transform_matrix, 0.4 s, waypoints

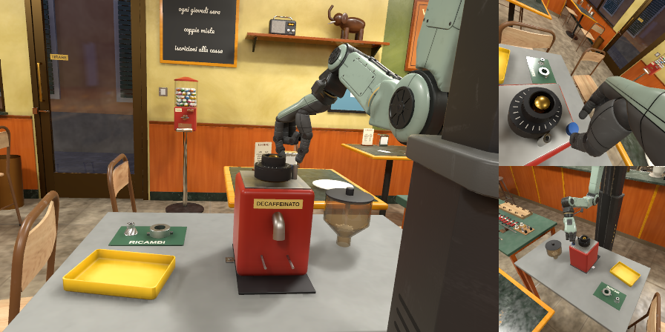R 544 206 270, 0 0 -100, 59 81 0, 18, tips 19 31 148, 20 82 150, 8 53 89, -13 48 80. Camera -325 216 418, 97 11 -21, 12 -99 5
matrix: -0.807 0.590 0.001 0.544 0.590 0.807 0.001 0.206 0.000 0.001 -1.000 0.270; gripper: 0.018; thumb: 0.019 0.031 0.148; index: 0.020 0.082 0.150; middle: 0.008 0.053 0.089; ring: -0.013 0.048 0.080

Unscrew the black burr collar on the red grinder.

matrix: -0.807 0.590 -0.003 0.544 0.590 0.807 0.001 0.206 0.003 -0.001 -1.000 0.294
